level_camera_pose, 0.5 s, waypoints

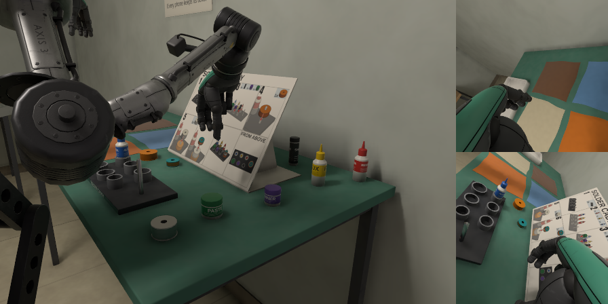R -35 165 677, 0 100 1, -35 -1 94, 58, tips 15 10 124, 23 83 125, 7 83 125, -10 40 66, -21 40 59. L -459 -45 1079, 0 100 0, -3 1 -100, 96, tips 15 12 123, 21 -106 124, 4 -106 125, -13 -107 122, -28 -104 102. Base. Camera 334, 0 30 95, 100 0 0
R491541419500600501465499594058t500500500i500500500m500500500r500500500l500500500 L385489520500600500497501400096t500500500i500500500m500500500r500500500l500500500 B500500500

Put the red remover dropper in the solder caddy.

R517539403491600502520500598054t500502500i500498500m499499500l501500501 L385489520500600501497501400096
